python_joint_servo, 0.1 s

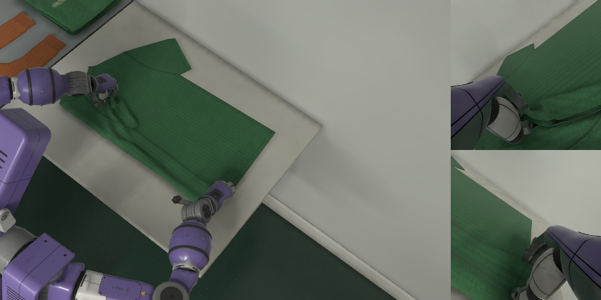R joints 107 71 -85 97 -134 39 -130, 628 -377 827, 26 -1 -97, 96 -6 26, 47, tips 15 16 124, 21 77 125, 4 77 125, -13 78 122. L joints 123 30 -100 70 64 -50 49, 718 143 824, 4 -1 -100, -100 7 -4, 0, tips 16 -45 120, 21 -59 124, 4 -59 123, -12 -59 122. Torso joints 308. Base. Camera -120 -674 2507, 47 19 -86, 55 -83 11
right.servo_j([1.874, 1.246, -1.475, 1.686, -2.341, 0.672, -2.265])
right.gripper.move(0.047)
right.move_thumb(0.015, 0.016, 0.124)
right.move_index(0.021, 0.077, 0.125)
right.move_middle(0.004, 0.077, 0.125)
right.move_ring(-0.013, 0.078, 0.122)
left.servo_j([2.145, 0.525, -1.739, 1.218, 1.117, -0.877, 0.848])
left.gripper.move(0.000)
left.move_thumb(0.016, -0.045, 0.120)
left.move_index(0.021, -0.059, 0.124)
left.move_middle(0.004, -0.059, 0.123)
left.move_ring(-0.012, -0.059, 0.122)
torso.move(0.308)
base.move(0.000, 0.000, 0.000)

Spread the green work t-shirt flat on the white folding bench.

right.servo_j([1.873, 1.246, -1.476, 1.685, -2.343, 0.672, -2.264])
right.gripper.move(0.048)
right.move_thumb(0.014, 0.014, 0.125)
left.servo_j([2.145, 0.530, -1.739, 1.227, 1.113, -0.879, 0.852])
left.move_thumb(0.018, -0.061, 0.113)
left.move_index(0.021, -0.046, 0.120)
left.move_middle(0.005, -0.054, 0.122)
left.move_ring(-0.012, -0.057, 0.122)
